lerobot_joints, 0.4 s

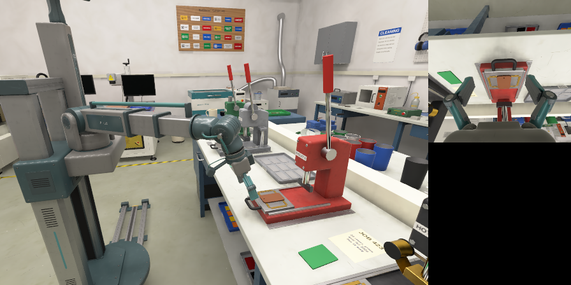R joints 42 93 112 114 13 -78 -43, 637 -458 102, 34 0 -94, 0 100 0, 96. Torso joints 644. Camera 393 -1021 478, 21 92 -33, 97 -23 -1
{"j1.pos": 41.9, "j2.pos": 92.7, "j3.pos": 112.1, "j4.pos": 114.0, "j5.pos": 13.3, "j6.pos": -77.9, "j7.pos": -42.8, "grip.pos": 100, "t1.pos": 643.9}

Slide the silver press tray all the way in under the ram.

{"j1.pos": 41.3, "j2.pos": 92.4, "j3.pos": 112.0, "j4.pos": 114.0, "j5.pos": 13.4, "j6.pos": -77.4, "j7.pos": -42.4, "grip.pos": 100, "t1.pos": 643.9}
